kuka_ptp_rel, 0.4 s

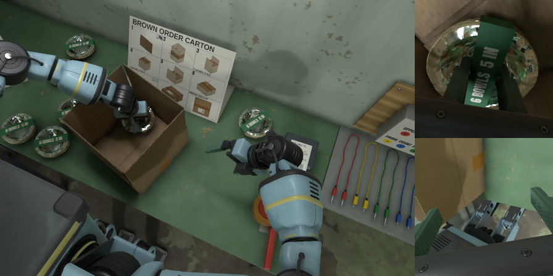R joints 124 74 -123 101 -45 70 12, 398 -333 256, -9 64 -76, -1 -76 -65, 110. L joints 104 7 -128 82 -91 55 -73, 486 57 55, 13 7 -99, -50 87 -1, 31. Torso joints 503. Base. Camera 121 -407 1054, 37 17 -91, 41 -91 0

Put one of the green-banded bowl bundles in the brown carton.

R: PTP_REL {A1 -0.02, A2 -0.03, A3 0.01, A4 -0.06, A5 0.03, A6 0.02, A7 -0.04}
L: PTP_REL {A1 -0.17, A2 -0.09, A3 -0.03, A4 -0.38, A5 0.03, A6 0.00, A7 0.26}
L: GRIP(48.0)
